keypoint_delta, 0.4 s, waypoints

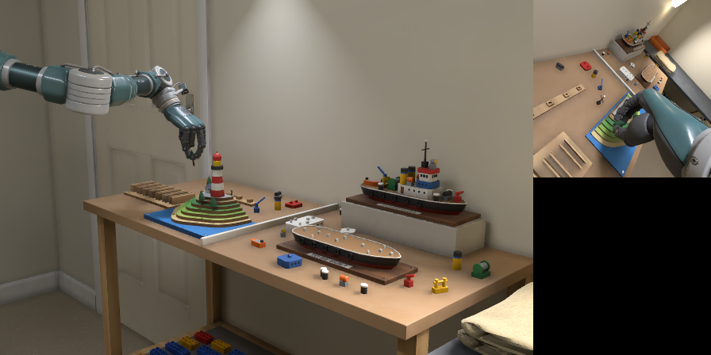R -204 318 1757, 2 100 2, 86 -1 -51, 7, tips 16 34 124, 24 55 125, 6 56 126, -10 42 56, -22 42 51. Base. Camera 1279, 0 21 98, 100 0 0

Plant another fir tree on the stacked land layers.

R479517422508499499489500497t500513496i499496498m500492497r500500500l500500500 B500500500
